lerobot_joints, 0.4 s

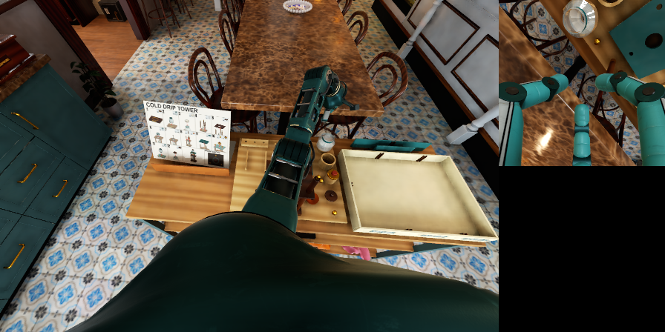R joints 33 58 54 -36 -69 -124, 611 -429 305, 24 -23 -95, -6 97 -25, 36, tips 0 -26 153, 23 13 153, -23 13 152. Torso joints 736. Base. Head -11 59. Camera 97 -13 836, 51 -10 -85, -19 -98 0
{"j1.pos": 33.1, "j2.pos": 58.1, "j3.pos": 53.9, "j4.pos": -35.8, "j5.pos": -68.8, "j6.pos": -123.8, "grip.pos": 25, "thumb_x.pos": 0.0, "thumb_y.pos": -26.3, "thumb_z.pos": 152.6, "index_x.pos": 22.9, "index_y.pos": 13.2, "index_z.pos": 152.5, "middle_x.pos": -23.0, "middle_y.pos": 13.3, "middle_z.pos": 152.3, "t1.pos": 735.9, "forward.pos": 0.0, "left.pos": 0.0, "turn_left.pos": 0.0, "pan.pos": -10.9, "tilt.pos": 58.7}

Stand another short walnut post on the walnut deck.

{"j1.pos": 33.1, "j2.pos": 58.4, "j3.pos": 54.0, "j4.pos": -35.6, "j5.pos": -69.1, "j6.pos": -124.1, "grip.pos": 24, "thumb_x.pos": 0.0, "thumb_y.pos": -26.3, "thumb_z.pos": 152.7, "index_x.pos": 22.9, "index_y.pos": 13.2, "index_z.pos": 152.1, "middle_x.pos": -23.1, "middle_y.pos": 13.3, "middle_z.pos": 152.3, "t1.pos": 695.5, "forward.pos": 0.1, "left.pos": 0.0, "turn_left.pos": 0.0, "pan.pos": -10.9, "tilt.pos": 58.6}
